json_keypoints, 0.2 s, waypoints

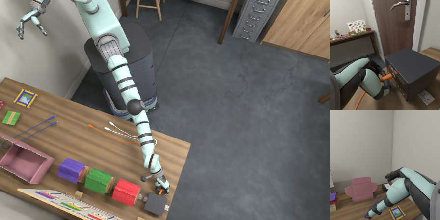R 353 68 443, 20 75 -63, 96 -4 26, 81, tips 13 -10 103, 18 89 104, 3 90 105. L 141 940 30, 44 34 -83, 62 -78 1, 1, tips 15 -30 90, 16 -47 91, 5 -38 53. Base. Camera 134 970 1210, -18 -34 -92, -89 46 0
{"right": {"points": [328.9, -22.6, 517.9, 304.8, 69.9, 429.6, 401.9, 65.4, 455.7], "thumb": [12.6, -10.3, 103.3], "index": [17.8, 89.0, 104.3], "middle": [3.4, 89.6, 105.3]}, "left": {"points": [87.5, 899.0, 129.5, 147.0, 931.9, 30.1, 134.2, 948.1, 29.9], "thumb": [14.5, -29.5, 89.7], "index": [15.5, -47.3, 90.7], "middle": [5.4, -38.2, 52.8]}, "base": [0.0, 0.0, 0.000]}

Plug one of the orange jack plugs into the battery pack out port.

{"right": {"points": [329.4, -21.7, 517.5, 305.3, 70.8, 429.3, 402.3, 66.3, 455.4]}, "left": {"points": [93.4, 902.8, 130.5, 152.8, 936.0, 31.2, 140.4, 951.7, 30.9], "thumb": [19.2, -50.1, 77.1], "index": [20.5, -28.2, 74.9], "middle": [5.4, -38.2, 52.9]}, "base": [0.0, 0.1, 0.000]}
